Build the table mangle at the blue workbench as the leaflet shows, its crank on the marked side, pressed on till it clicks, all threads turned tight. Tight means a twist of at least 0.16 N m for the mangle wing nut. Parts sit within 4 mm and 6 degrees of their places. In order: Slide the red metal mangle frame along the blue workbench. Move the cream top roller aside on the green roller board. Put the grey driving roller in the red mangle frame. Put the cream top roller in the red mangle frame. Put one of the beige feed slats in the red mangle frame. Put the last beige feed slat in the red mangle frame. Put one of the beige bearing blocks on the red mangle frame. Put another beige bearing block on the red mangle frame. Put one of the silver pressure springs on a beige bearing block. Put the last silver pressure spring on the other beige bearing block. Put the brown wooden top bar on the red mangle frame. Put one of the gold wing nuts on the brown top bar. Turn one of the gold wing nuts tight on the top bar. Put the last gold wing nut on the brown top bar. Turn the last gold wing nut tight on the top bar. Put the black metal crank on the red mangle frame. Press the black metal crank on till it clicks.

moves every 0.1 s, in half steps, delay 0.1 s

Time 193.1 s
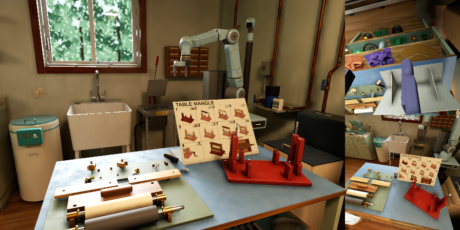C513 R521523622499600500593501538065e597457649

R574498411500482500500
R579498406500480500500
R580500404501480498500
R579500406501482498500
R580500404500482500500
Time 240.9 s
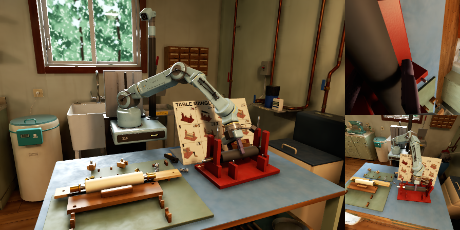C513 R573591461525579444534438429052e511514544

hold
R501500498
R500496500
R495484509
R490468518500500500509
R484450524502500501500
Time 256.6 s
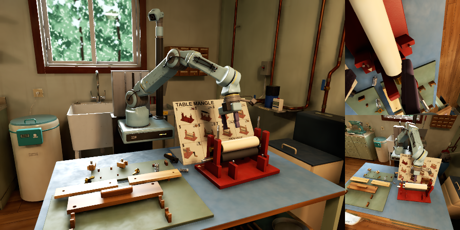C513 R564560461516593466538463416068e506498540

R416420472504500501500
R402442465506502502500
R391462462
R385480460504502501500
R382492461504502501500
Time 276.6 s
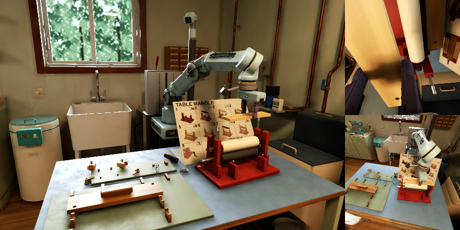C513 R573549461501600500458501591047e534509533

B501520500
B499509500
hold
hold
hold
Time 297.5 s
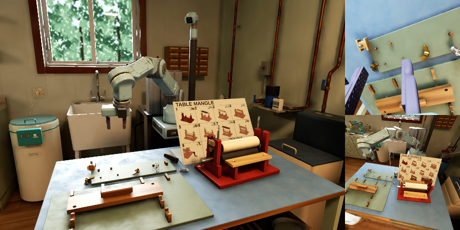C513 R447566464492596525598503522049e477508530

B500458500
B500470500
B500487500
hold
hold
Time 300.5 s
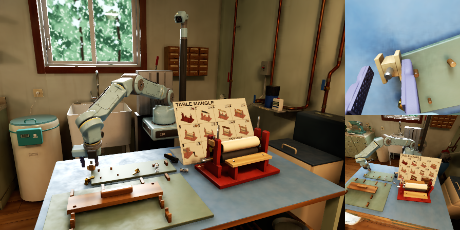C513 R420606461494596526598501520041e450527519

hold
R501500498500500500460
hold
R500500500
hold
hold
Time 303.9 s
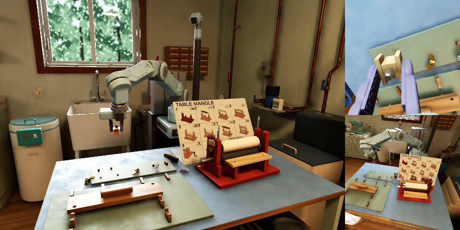C513 R448570472492597525598503522029e482512535

B500558500
B500550500
B500542500
B500532500
B500521500
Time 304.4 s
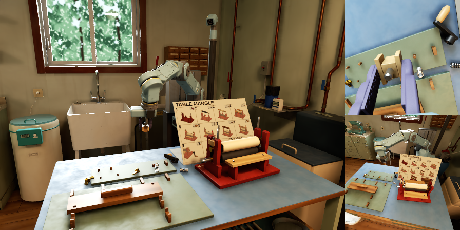C513 R476570482491597524598503522029e509511545

B500509500
hold
hold
hold
hold
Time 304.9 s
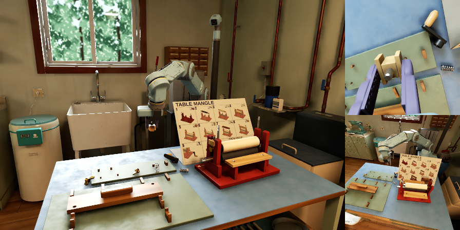C513 R481570484492597525598503522029e515512547

hold
R505500497
R518496491
R537492483500498500500
R559490475502494501500
R580486469502494501500
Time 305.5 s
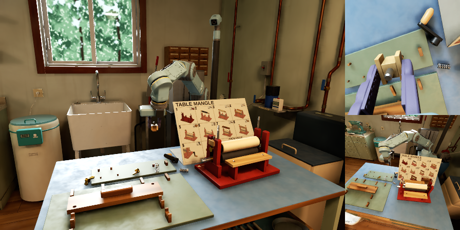C513 R485570482492597524597503522029e517512546

R598482465502494501500
R615478464500492500500
R633478466501492498500
R649474471501492498500
R657474476500490500500
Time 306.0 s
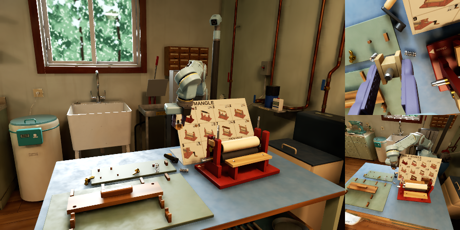C513 R514565474490596525596503529029e532514541

R663474484500490500500
R668474495501492498500
R666474502501492498500
R656476512501492498500
R649478520501494496500
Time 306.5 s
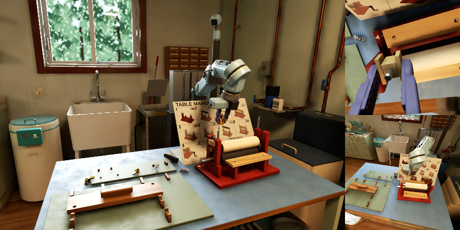C513 R558557471488596524593502537029e556517540

R637480524501494496500
R618482526499494497500
R601484527499496497500
R580486526
R558492517501498498500
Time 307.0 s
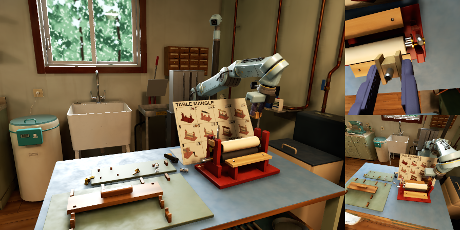C513 R593552478489597523591500542029e575519543

R534494511
R515498505
hold
R500502500
hold
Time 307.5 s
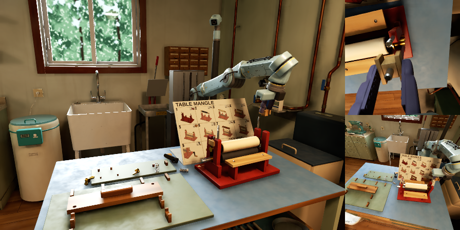C513 R602551481490597523590500543029e579521544

hold
R501512498
R500526500e488478504
R498538499e485474508
R498544499
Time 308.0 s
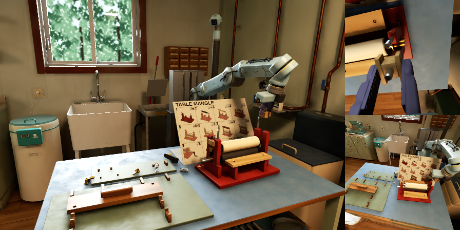C513 R602553481490597523590499543029e578518545

R502544501
R502532501
R500518500
R500508500
hold
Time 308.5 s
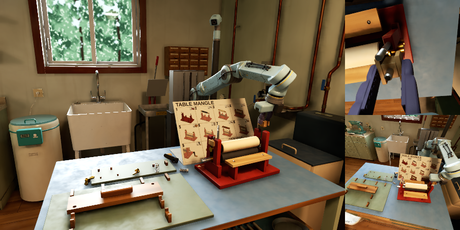C513 R602563481490597523590499543029e577515545

hold
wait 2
R498500499
hold
R498500499
hold
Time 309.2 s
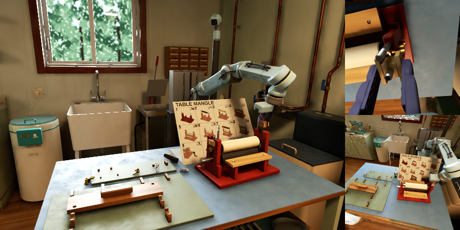C513 R601563481490597523590500543029e577515545

hold
R497508501499498502500
R496516501499496504500
R496518501
R498518499
R500516500
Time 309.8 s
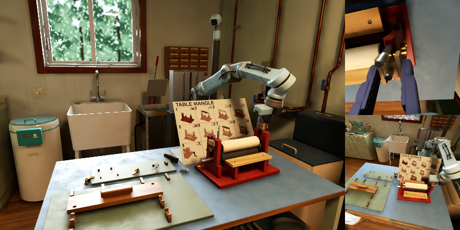C513 R601566481488597522590501544029e577514546

R500516500
hold
hold
R500500500
hold
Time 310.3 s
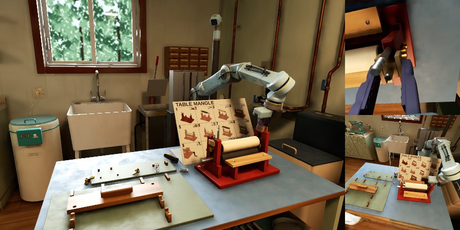C513 R601569481488597522590501544029e576514545

hold
R500510500
R500526500
R500534500
R500530500
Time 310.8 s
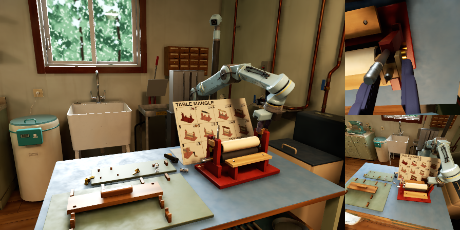C513 R601572481488597522590501544029e576515545

R500516500
R499506502
hold
hold
hold
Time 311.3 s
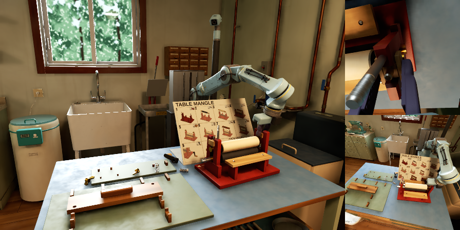C513 R601576481488597522590501544029e576515545

hold
hold
hold
hold
hold
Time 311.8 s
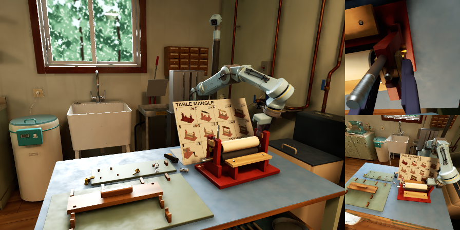C513 R601576481488597522590501544029e576515545

hold
hold
hold
hold
hold
hold
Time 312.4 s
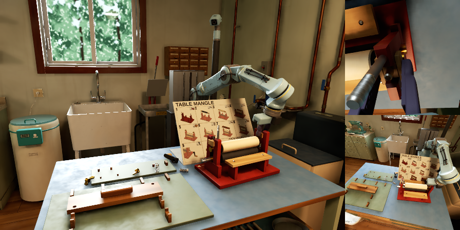C513 R601576481488597522590501544029e576515545

hold
hold
hold
hold
hold
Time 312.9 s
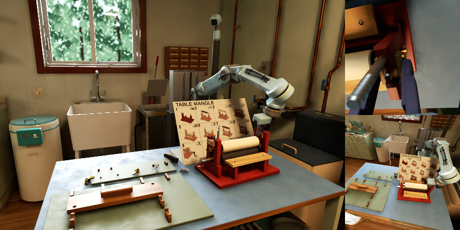C513 R601576481488597522590501544029e576515545

hold
hold
hold
hold
hold
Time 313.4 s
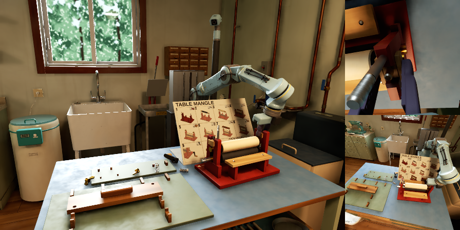C513 R601576481488597522590501544029e576515545

hold
hold
hold
hold
hold
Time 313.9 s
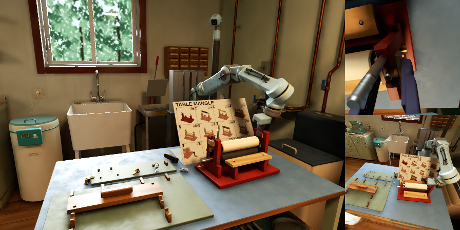C513 R601576481488597522590501544029e576515545

hold
R500500500500500500500
hold
hold
hold
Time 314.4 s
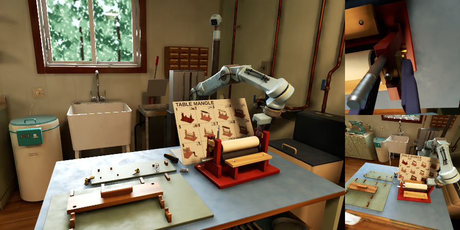C513 R601576481488597522590501544029e576516545

hold
hold
hold
hold
hold
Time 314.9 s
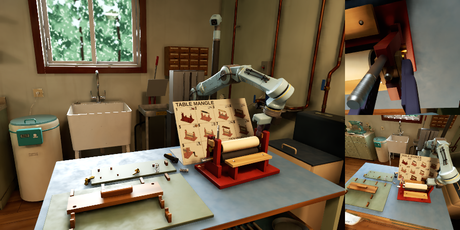C513 R601576481488597522590501544029e576516545

hold
hold
hold
hold
hold
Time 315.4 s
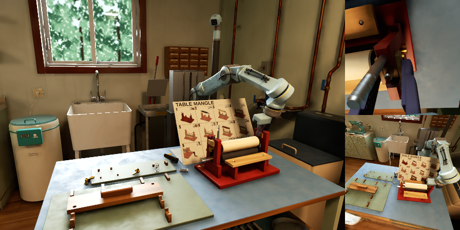C513 R601576481488597522590501544029e576516545

hold
hold
hold
hold
hold
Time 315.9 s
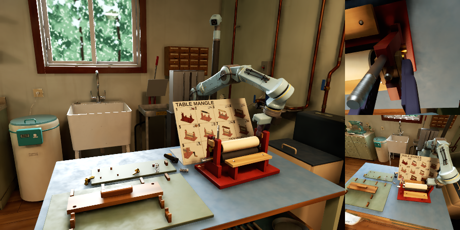C513 R601576481488597522590501544029e576516545

hold
hold
hold
hold
hold
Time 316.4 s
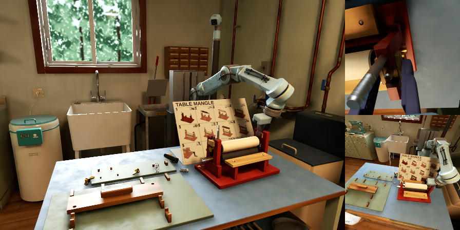C513 R601576481488597522590501544029e576516545

hold
hold
hold
hold
hold
hold
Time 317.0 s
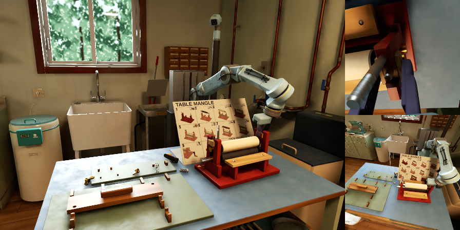C513 R601576481488597522590501544029e576516545

hold
hold
hold
hold
hold
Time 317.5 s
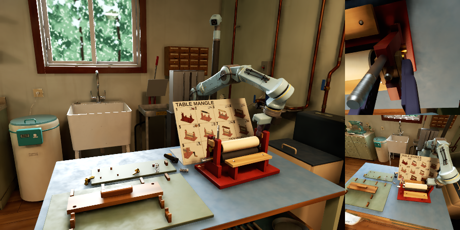C513 R601576481488597522590501544029e576516545

hold
hold
hold
hold
hold
